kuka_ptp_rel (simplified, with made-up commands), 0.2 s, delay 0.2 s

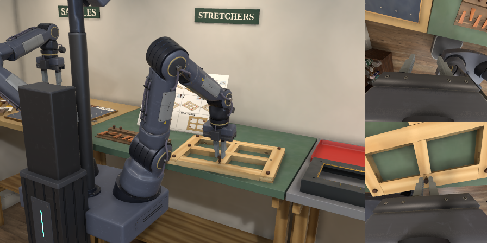R joints 5 -13 -15 127 -24 51 -10, 291 -347 60, 17 0 -99, 2 -100 0, 13. L joints -27 -31 -24 100 -34 108 2, 201 398 240, 0 0 -100, 12 -99 0, 59. Torso joints 452. Base. Camera -839 -816 560, 83 46 -30, 49 -87 2

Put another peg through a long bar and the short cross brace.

R: PTP_REL {A1 0.48, A2 1.78, A3 -1.09, A4 1.26, A5 -0.13, A6 -3.31, A7 -0.52}
R: GRIP(0.0)
